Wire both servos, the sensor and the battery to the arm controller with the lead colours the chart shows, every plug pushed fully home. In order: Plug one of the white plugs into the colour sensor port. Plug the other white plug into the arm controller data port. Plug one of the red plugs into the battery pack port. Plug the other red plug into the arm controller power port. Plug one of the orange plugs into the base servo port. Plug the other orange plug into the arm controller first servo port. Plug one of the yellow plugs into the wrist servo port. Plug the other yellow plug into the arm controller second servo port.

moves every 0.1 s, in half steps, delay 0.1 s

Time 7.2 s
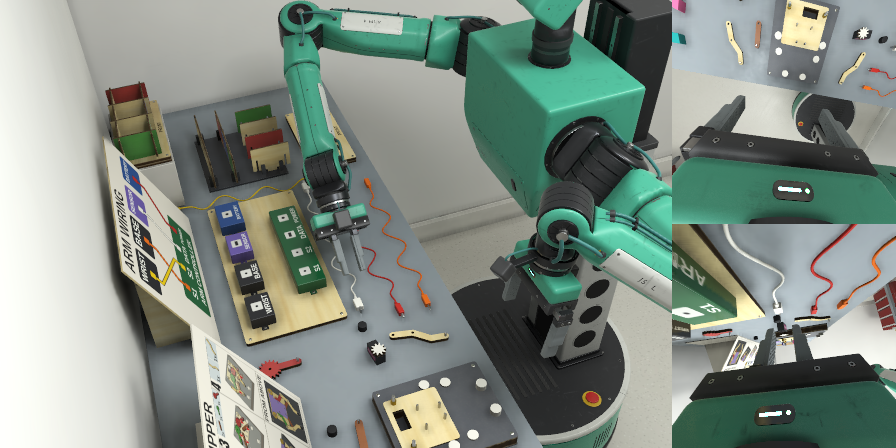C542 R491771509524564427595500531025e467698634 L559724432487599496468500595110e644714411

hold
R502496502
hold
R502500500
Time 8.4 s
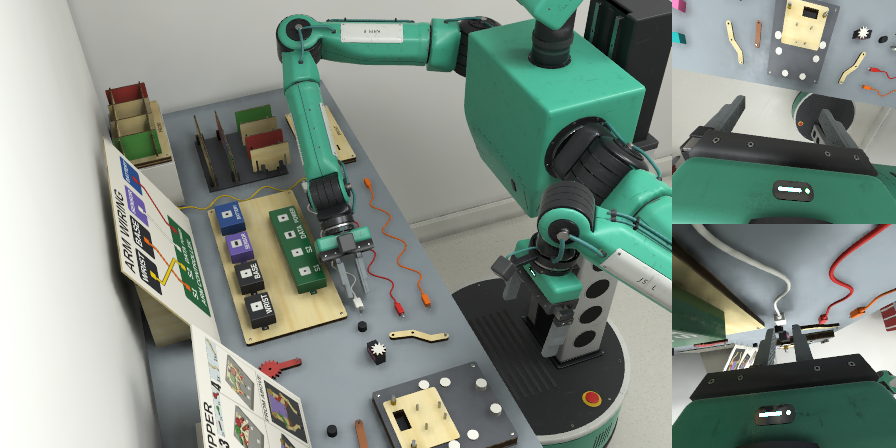C542 R493780500524564427595500530025e466701621 L560724432487599496468500595110e644714411

R502512502
R502510502
hold
hold
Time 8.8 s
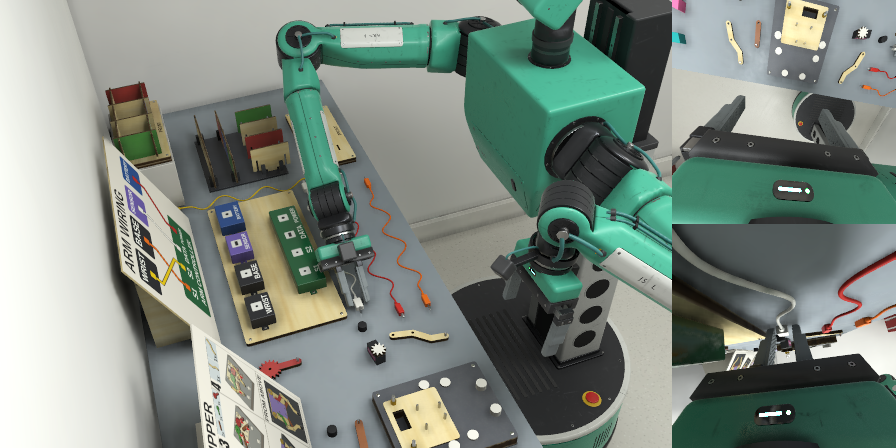C542 R493784499523564427595500530025e466703620 L560724432487599495468500595110e644714411

hold
R502504502
R501502504500500500475
hold
hold
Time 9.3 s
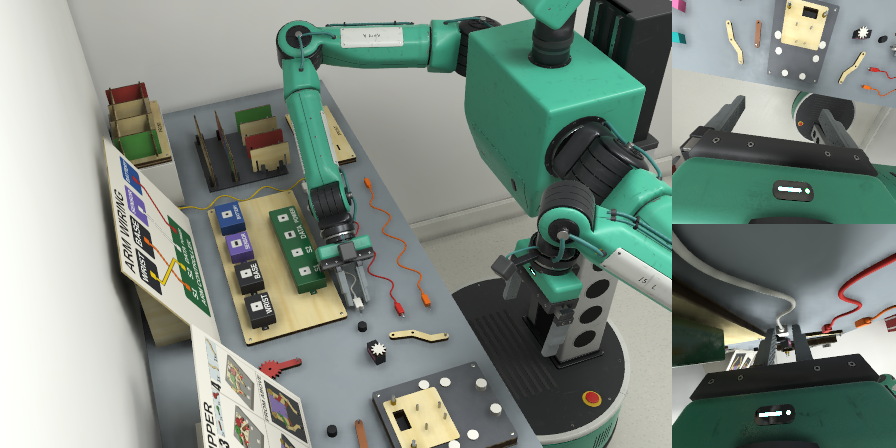C542 R492784499523564427595500530020e466703620 L560724432487599496468500595110e644714411

hold
hold
hold
R501486506
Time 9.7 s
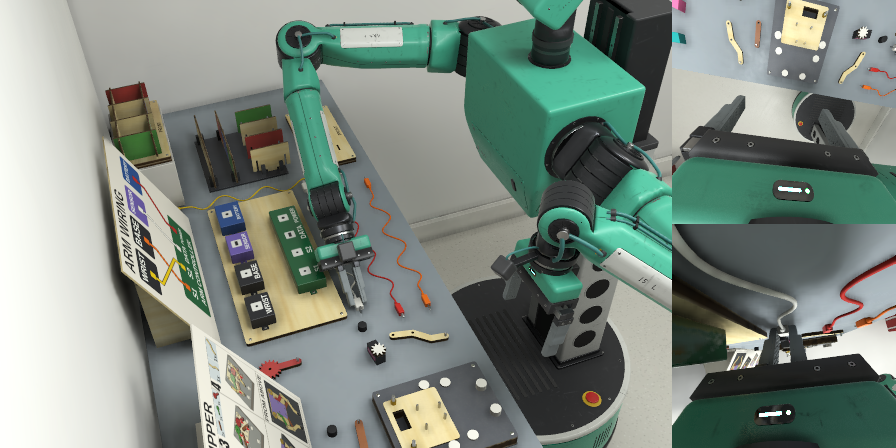C542 R492784499523564426595500530015e466703620 L560724432487599496468500595110e644714411

R496468507504500499500
R490444510510500502500e505452505
R485428515517500506500e509424504
R471414523529500510500e513418505
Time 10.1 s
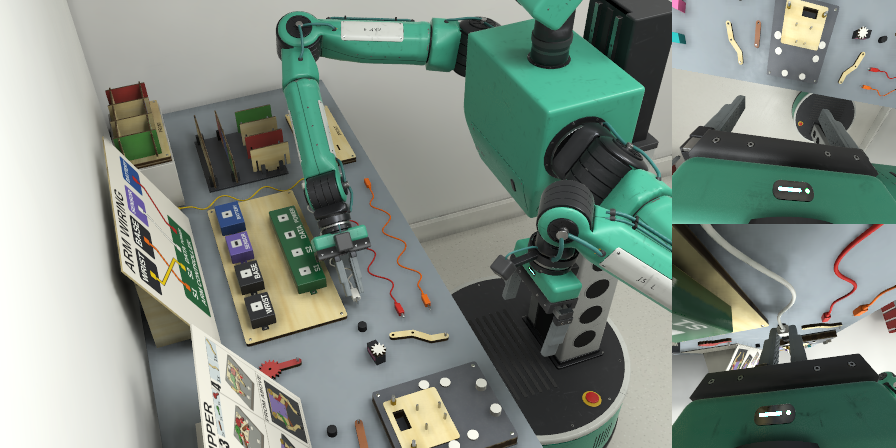C542 R490776501522568430595500530015e467698622 L560724432488599495468500595110e644715411

R455410531536500512500e517420506
R440418543542500513500e520422500
R428434551546498514500e521432488
R421452555550498514500
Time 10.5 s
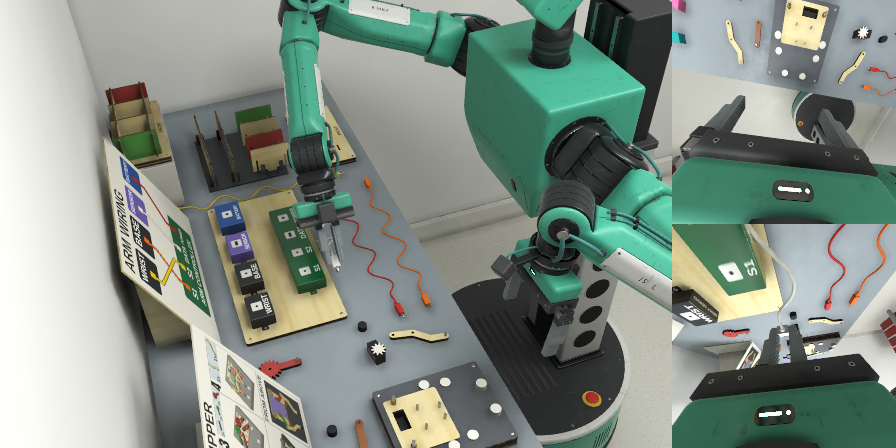C542 R480758508516586451595500530015e470680623 L560724432487599495468500595110e644715411

R416468558550500516500
R412480559550500516500
R412486559550500516500
R412488559550498516500
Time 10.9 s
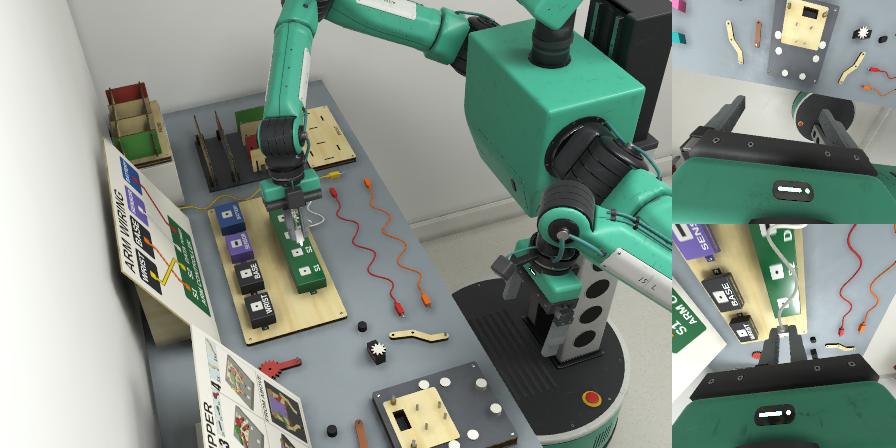C542 R462752519506599484595499530015e474670617 L560724432487599495468500595110e644714411

R413490557550498516500
R415500558550500516500e513496427
R415512556550500516500e504520429
R420530553550498516500e493550433
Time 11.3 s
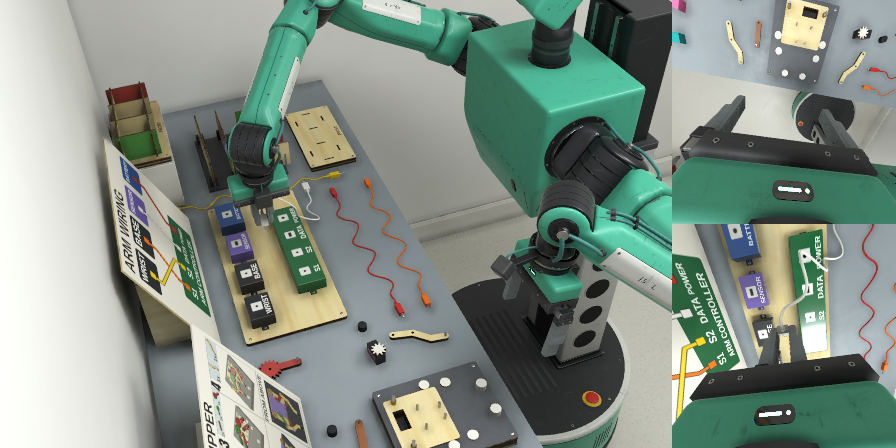C542 R444751531494598520595499530015e477667605 L560724432487599495468500595110e644714411

R427548546548498516500e485576436
R446560536544500515500e491576433
R465560523538500514500e500566429
R481546512530498512500e505554438
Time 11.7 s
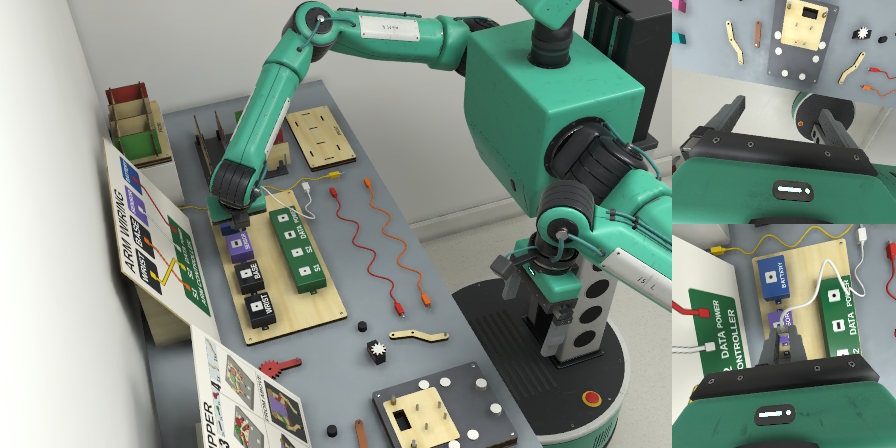C542 R430761539485585550595499530015e476679593 L559724432488599495468500595110e644714411

R491532506521498508500e502548460
R495518505511498504500e497538483
R499508504e496524497
hold
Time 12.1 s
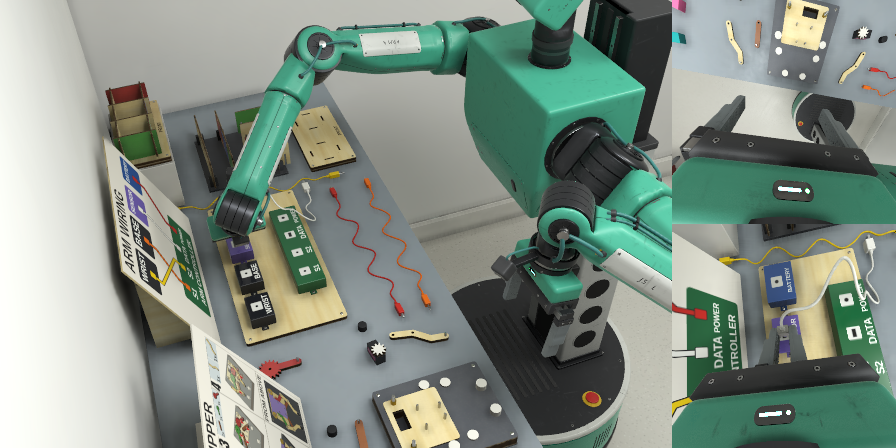C542 R428767540481577561595500531015e476688585 L560724432487599496468500595110e644715411

hold
hold
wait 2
R497504504
R495510505
